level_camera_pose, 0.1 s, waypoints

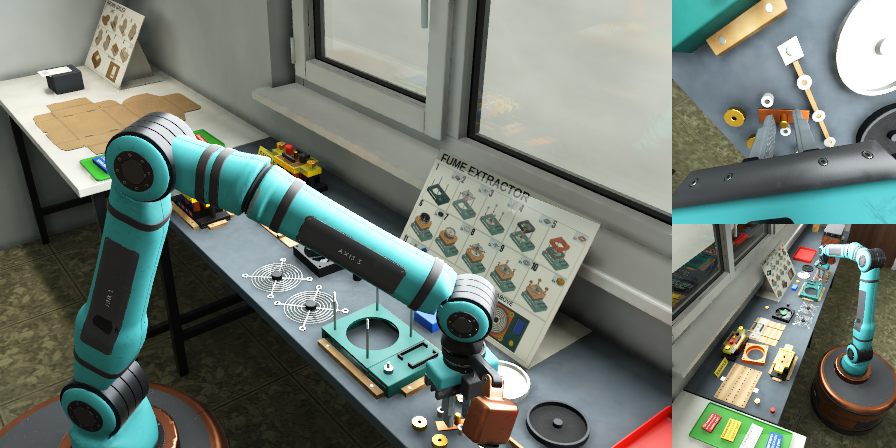R 189 874 872, 0 100 0, 93 0 36, 25. Base. Camera 894, -1 49 87, 100 2 0
R547718468500600500593500536025 B500500500

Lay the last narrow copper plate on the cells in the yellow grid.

R547718468500600500593500536000
